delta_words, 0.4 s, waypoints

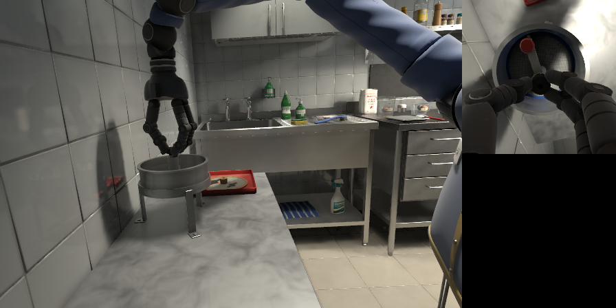R -158 127 694, -1 100 0, 94 1 -35, 16, tips 0 -20 177, 15 18 178, -15 18 178. Camera 1147, -1 22 98, 100 5 0

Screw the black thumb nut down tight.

R right 2 up 1 away 1 cw 46 close 15t500520491i500487495m500485494
